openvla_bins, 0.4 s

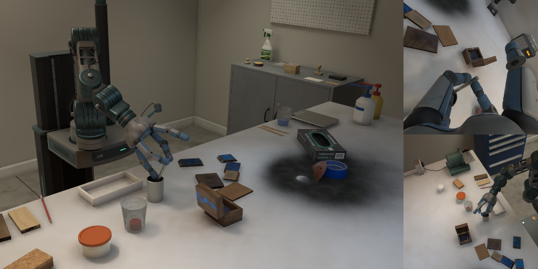R -109 74 1281, 71 71 -4, -37 32 -87, 4, tips 0 -11 158, 102 0 154, 0 13 158, -77 0 163. Camera 1592, 4 -93 -36

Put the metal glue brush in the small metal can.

126 135 131 128 128 128 0 128 128 128 128 128 128 128 128 128 128 128 128
